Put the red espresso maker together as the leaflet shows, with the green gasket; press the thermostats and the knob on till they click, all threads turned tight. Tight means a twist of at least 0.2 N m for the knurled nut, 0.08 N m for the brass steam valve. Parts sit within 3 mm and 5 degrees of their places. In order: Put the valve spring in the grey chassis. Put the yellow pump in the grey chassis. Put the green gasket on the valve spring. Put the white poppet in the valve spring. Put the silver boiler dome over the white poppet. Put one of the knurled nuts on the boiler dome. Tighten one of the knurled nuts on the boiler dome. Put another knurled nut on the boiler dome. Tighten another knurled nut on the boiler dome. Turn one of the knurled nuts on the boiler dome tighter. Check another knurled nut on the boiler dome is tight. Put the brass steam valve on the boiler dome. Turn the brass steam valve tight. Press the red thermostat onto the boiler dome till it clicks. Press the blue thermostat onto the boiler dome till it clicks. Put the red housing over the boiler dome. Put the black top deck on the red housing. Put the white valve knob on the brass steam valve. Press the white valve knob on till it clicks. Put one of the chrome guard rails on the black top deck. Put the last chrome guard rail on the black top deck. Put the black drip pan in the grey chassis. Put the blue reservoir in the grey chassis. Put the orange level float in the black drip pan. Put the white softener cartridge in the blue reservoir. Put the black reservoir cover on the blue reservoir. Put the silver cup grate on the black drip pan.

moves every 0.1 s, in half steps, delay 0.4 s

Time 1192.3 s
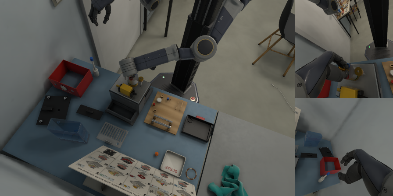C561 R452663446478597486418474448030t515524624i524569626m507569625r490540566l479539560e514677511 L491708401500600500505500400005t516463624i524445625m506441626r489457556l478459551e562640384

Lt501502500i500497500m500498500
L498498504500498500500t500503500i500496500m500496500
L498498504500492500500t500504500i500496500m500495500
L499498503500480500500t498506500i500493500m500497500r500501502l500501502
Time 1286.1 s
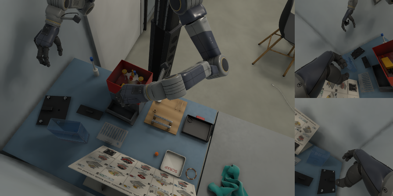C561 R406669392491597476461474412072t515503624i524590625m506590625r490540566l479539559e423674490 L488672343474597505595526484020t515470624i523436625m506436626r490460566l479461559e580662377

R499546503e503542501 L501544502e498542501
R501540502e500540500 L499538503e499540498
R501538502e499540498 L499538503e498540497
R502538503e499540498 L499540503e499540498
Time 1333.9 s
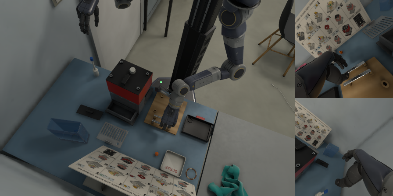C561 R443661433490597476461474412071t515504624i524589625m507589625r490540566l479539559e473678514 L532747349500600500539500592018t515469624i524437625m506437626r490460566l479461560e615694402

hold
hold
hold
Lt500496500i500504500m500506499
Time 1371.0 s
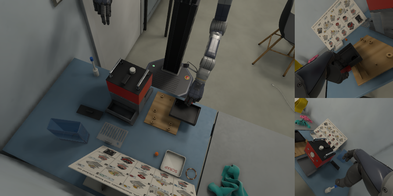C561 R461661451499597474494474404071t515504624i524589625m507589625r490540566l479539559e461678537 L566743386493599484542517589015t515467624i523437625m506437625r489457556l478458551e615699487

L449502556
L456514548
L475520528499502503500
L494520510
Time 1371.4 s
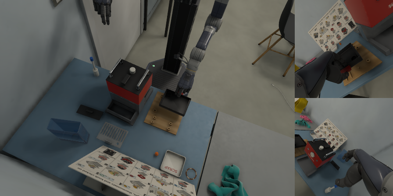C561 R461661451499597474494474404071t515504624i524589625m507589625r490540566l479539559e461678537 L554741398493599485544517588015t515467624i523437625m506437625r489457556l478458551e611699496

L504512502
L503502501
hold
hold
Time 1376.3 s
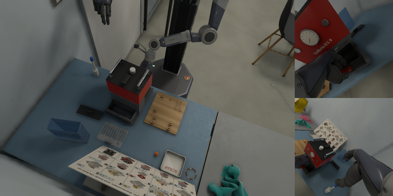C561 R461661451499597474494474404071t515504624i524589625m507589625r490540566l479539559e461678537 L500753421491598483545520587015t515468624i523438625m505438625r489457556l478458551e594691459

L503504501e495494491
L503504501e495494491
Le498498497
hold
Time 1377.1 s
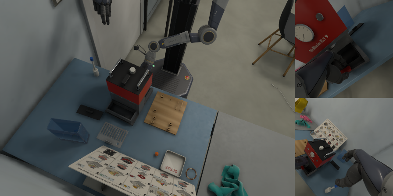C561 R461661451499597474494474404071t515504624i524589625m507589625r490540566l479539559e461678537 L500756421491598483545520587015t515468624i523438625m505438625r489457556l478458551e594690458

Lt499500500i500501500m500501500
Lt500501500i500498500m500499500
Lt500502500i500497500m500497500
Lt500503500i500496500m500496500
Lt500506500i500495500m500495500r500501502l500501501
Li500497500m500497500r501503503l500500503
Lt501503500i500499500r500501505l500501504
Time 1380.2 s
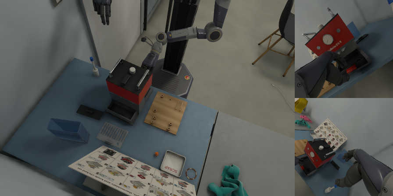C561 R461661451499597474494474404071t515504624i524589625m507589625r490540566l479539559e461678537 L510742426478593471544536582029t515475625i524431625m507431625r490460566l479461560e610697474

L578470439531512501500
L581470440533512502500
L574472449531512501500
L559478462523510501500
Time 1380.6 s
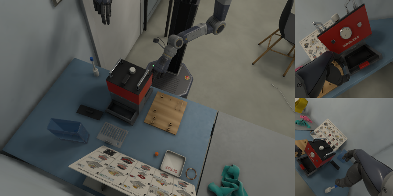C561 R461661451499597474494474404071t515504624i524589625m507589625r490540566l479539559e461678537 L525736416475596491548520586029t515475625i524431625m507431625r490460566l479461560e614699489

L537486477514506501500
L515492494507502501500
hold
hold
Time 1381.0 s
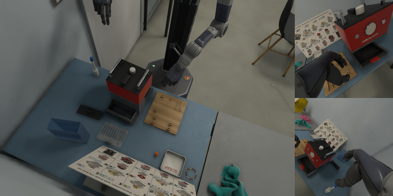C561 R461661450499597474494474404071t515504624i524589625m507589625r490540566l479539559e461678537 L540731405474596514554503584029t515475625i524431625m507431625r490460566l479461560e618698478

hold
L502500499
hold
B505499503
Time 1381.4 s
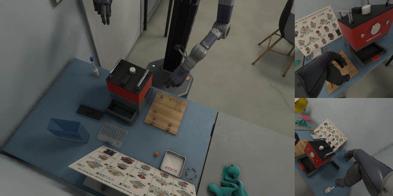C561 R461661451499597474494474404071t515504624i524589625m507589625r490540566l479539559e461678537 L542730404474595517555500583029t515475625i524431625m507431625r490460566l479461560e619697476

B513498509
B522497516
B530495522
B538494528
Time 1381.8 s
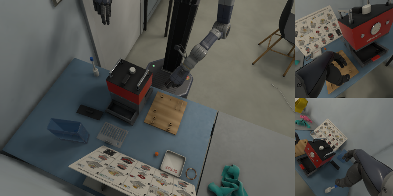C561 R461661450499597474494474404071t515504624i524589625m507589625r490540566l479539559e460678536 L542730404474595517555500584029t515475625i524431625m507431625r490460566l479461560e619697475

B545494532
B549494535
B552493538
B554493539
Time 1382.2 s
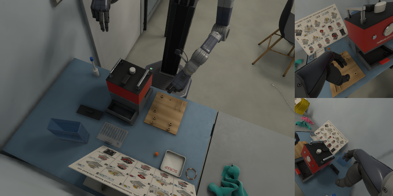C561 R459661428501597474502474403071t515504624i524589625m507589625r490540566l479539559e453678518 L544730389473595515548500588029t515475625i524431625m507431625r490460566l479461560e616697467

B554493539
B553493538
B550493537
B546494533
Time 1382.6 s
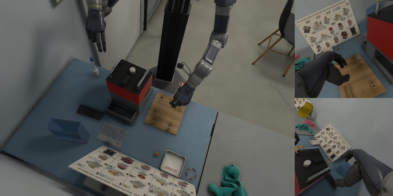C561 R460661395504597474513474404071t515504624i524589625m507589625r490540566l479539559e444678485 L549730366472595511537500593029t515475625i524431625m507431625r490460566l479461560e611697453

B540494529
B533495524
B525496518
B516498512
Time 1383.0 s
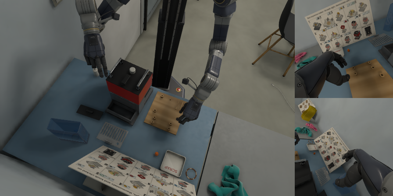C561 R464661365507597475524474406071t515504624i524589625m507589625r490540566l479539559e439678451 L556730345471595508527500596029t515475625i524431625m507431625r490460566l479461560e608697439

B507499506
hold
hold
hold
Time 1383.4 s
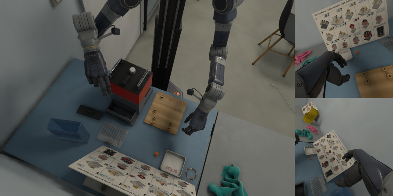C561 R468661351508597476528474408071t515504624i524589625m507589625r490540566l479539559e437678434 L560730336470595507522500598029t515475625i524431625m507431625r490460566l479461560e607697432

hold
hold
hold
L502498503
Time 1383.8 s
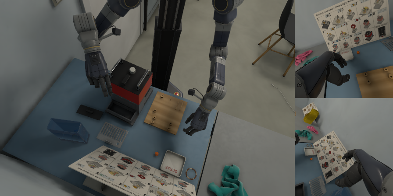C561 R468660353508597475528474408071t515504624i524589625m507589625r490540566l479539559e437678433 L560730337470595507522500598029t515475625i524431625m507431625r490460566l479461560e607697431

hold
hold
R479516491505504502500t500503500i500497500m500497500
R453534478511510503500t500511500i500489500m500489500
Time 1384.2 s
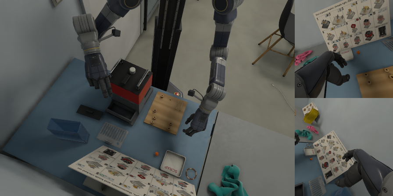C561 R468661352508597475528474408071t515504624i524589625m507589625r490540566l479539559e437678433 L560730337470595507522500598029t515475625i524431625m507431625r490460566l479461560e607697431

R435548470516514505500t500512500i500488500m500488500
R423556466519516505500t500511500i500488500m500488500
R420558465518516504500t500510500i500488500m500488500
R420556465518516504500t500509500i500488500m500488500e487484489
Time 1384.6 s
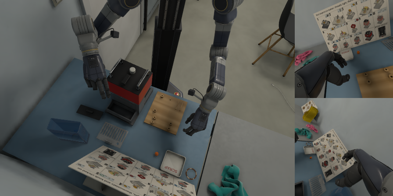C561 R461666349505598481524480405058t515510624i524583625m506583625r490540566l479539559e437678433 L560730337470595507522500598029t515475625i524431625m507431625r490460566l479461560e607697431

R420556465519516505500t500509500i500495500m500495500e484478484
R419558463518518504500t500502500e484476477
R419558463518518504500t500506499i499495499m500495499
R417558464518516504500t500502500i500497500m500497500
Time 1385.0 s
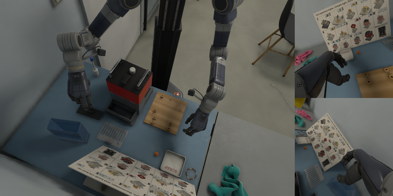C561 R442679341501600496512496401031t515522625i524568625m506568626r490540566l479539559e435675431 L560730337470595507522500598029t515475625i524431625m507431625r490460566l479461560e607697431

R419558463519516501500t500507499i500497500m500497499
R422558464519518501500t501517495i499493498m499493497r500500498l500501498
R429558469516516500500t500501500i500501500m500501500r500500501l500500501
R441556474513514499500r500500501l500500501
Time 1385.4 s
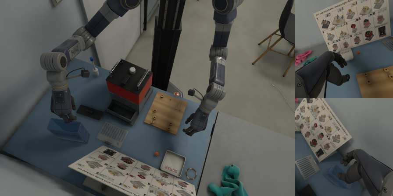C561 R426692334500600509501509400023t515527624i523564625m506565625r490540566l479539559e432670425 L560730337470595507522500598029t515475625i524431625m507431625r490460566l479461560e607697431

R468542484507508501500
R493526495
R501512502499502503500
hold
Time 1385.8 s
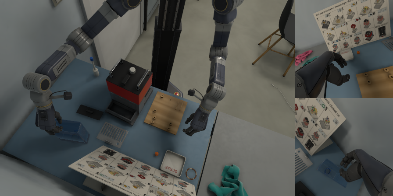C561 R409707327504597524489524404019t515531624i524565625m506565625r490540566l478539560e432662413 L560730337470595507522500598029t515475625i524431625m507431625r490460566l479461560e607697431

hold
hold
hold
hold
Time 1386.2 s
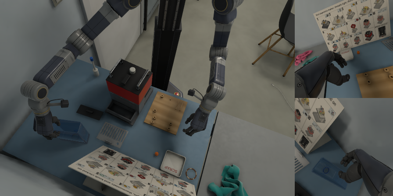C561 R408709326503597524488525404022t515529624i524565625m506565625r490540566l478539560e433662412 L560730337470595507522500598029t515475625i524431625m507431625r490460566l479461560e607697431

R504496502
hold
R504496502
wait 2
R509510500500498500500
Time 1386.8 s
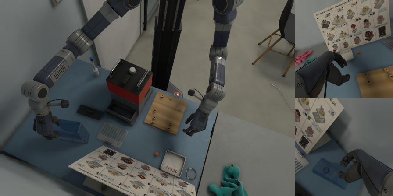C561 R409709326503597524488524404022t515529624i524565625m506565625r490540566l478539560e433662412 L560730337470595507522500598029t515475625i524431625m507431625r490460566l479461560e607697431

R515522498
R513534499
R508540502498500501500e505510502
R504536502
R502524503
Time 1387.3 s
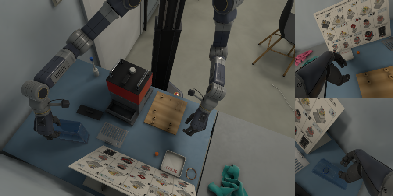C561 R410712326503597524489525404022t515529624i524565625m506565625r490540566l478539560e434663412 L560730337470595507522500598029t515475625i524431625m507431625r490460566l479461560e607697431

R504512502
hold
hold
hold
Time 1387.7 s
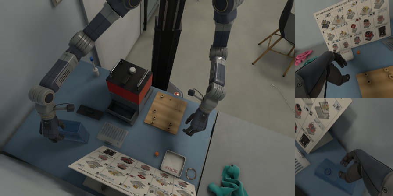C561 R411719326503597524489524404022t515529624i524565625m506566625r490540566l478539560e435665412 L560730337470595507522500598029t515475625i524431625m507431625r490460566l479461560e607697431

hold
Rt500505500i500496500m500495500
hold
Ri500495500m500495500
Rt500504500i500495500m500495500
Ri500495500m500495500
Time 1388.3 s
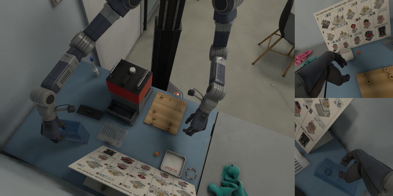C561 R411720326503597524489524404020t515530624i524565625m506565625r490540566l478539560e435665412 L560730337470595507522500598029t515475625i524431625m507431625r490460566l479461560e607697431

Rt500503500i500495500m500495500
Rt499504500i500495500m500495500
Ri500495500m500495500
Rt500504500i500495500m500495500
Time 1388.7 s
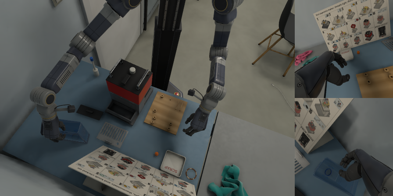C561 R411720326503597524489524404008t516535624i524558625m506558625r490540566l478539560e435665412 L560730337470595507522500598029t515475625i524431625m507431625r490460566l479461560e607697431

Rt501511496i499495498m499495497r500500499l501500499
Rt503524489i497490494m499490493r500500497l501500497
Rt505533482i496485492m498486490
Rt504531483r500500497l501500497
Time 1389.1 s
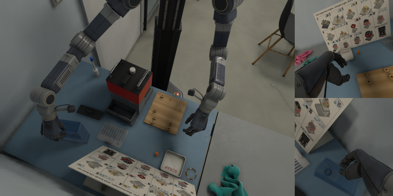C561 R411720325503597524489524404001t515537625i524554626m507553626r490540566l478539560e435665412 L560730337470595507522500598029t515475625i524431625m507431625r490460566l479461560e607697431

Rt504531484m497484491r500500497l501500497
Rr500500497
Rr500500497l500500498
Rr500500497l500500498
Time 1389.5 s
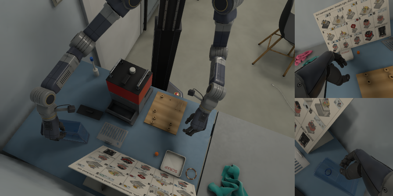C561 R411720326503597524489524404000t516540623i525552625m509553624r490540563l479539557e435666412 L560730337470595507522500598029t515475625i524431625m507431625r490460566l479461560e607697431

hold
Rr500501497l500501498e488484500
Re480476502
Re482476501
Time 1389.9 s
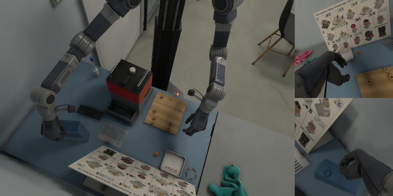C561 R411720326503597524489524404000t516540624i525552625m508553625r491540560l479539554e435666413 L560730337470595507522500598029t515475625i524431625m507431625r490460566l479461560e607697431

Rr499501499l500501499
hold
hold
R505476504r500502499l500501499
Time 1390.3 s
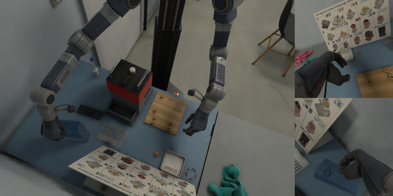C561 R411720325502597524489524404000t516540624i525552625m508553625r491541557l479540552e432662414 L560730337470595507522500598029t515475625i524431625m507431625r490460566l479461560e607697431

R511454507e485486506
R528442516500506500500
R544442528500510500500
R559452535500512500500
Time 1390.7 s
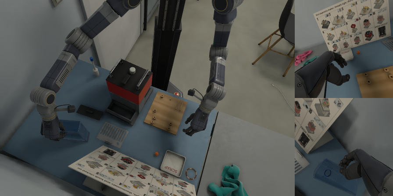C561 R411720326503597524489524404000t516540624i525552625m508553625r490542556l478541551e431661414 L560730337470595507522500598029t515475625i524431625m507431625r490460566l479461560e607697431

R567466540502512499500t505531484
R570478543502512499500
R569482541502512499500e505518525
R569484541502510499500e506514522
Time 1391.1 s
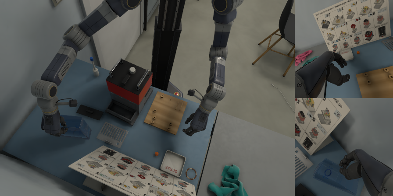C561 R420707331504597522482523404000t516540624i525552625m508553625r490543556l478542550e428662421 L560730337470595507522500598029t515475625i524431625m507431625r490460566l479461560e607697431

R570484543502510499500e508518518
R571484545502512499500e510518513
R570482543502512499500
R570482543502512499500
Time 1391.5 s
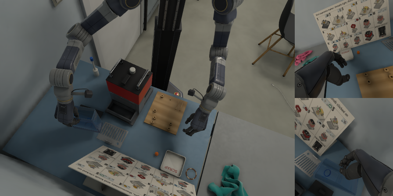C561 R433704338506597522475523406000t516540624i525552625m508553625r490543556l478542550e429667428 L560730337470595507522500598029t515475625i524431625m507431625r490460566l479461560e607697431

R570484543503512501500
R569486541503510501500
R569488541502510499500e513512495
R564498540502510499500e514514497
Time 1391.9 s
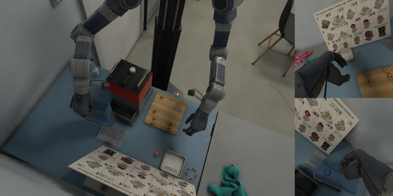C561 R450700349508597521465523409000t516540624i525552625m508553625r490543556l478542550e432672432 L560730337470595507522500598029t515475625i524431625m507431625r490460566l479461560e607697431

R554508534502510499500t506532483i494486493e518518499
R532516521e514516501
R514518508e507508505
R504510502e502502503
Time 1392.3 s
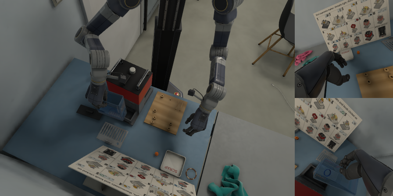C561 R463698357510597521459523412000t516540624i525552625m508553625r490543556l478542550e436676432 L560730337470595507522500598029t515475625i524431625m507431625r490460566l479461560e607697431

R498502501e499500498
Re498500497
R501496502t504532483i502484493
hold
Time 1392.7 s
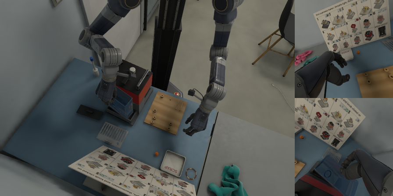C561 R469702360511597521456524414000t516540624i518553624m507551624r490543556l478542550e438679434 L560730337470595507522500598029t515475625i524431625m507431625r490460566l479461560e607697431

hold
hold
hold
Rt503532483
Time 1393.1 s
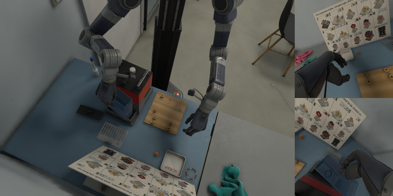C561 R469702360511597521456524414000t516540624i518553625m507551624r490543556l478542550e438679433 L560730337470595507522500598029t515475625i524431625m507431625r490460566l479461560e607697431

R499500503
hold
hold
hold
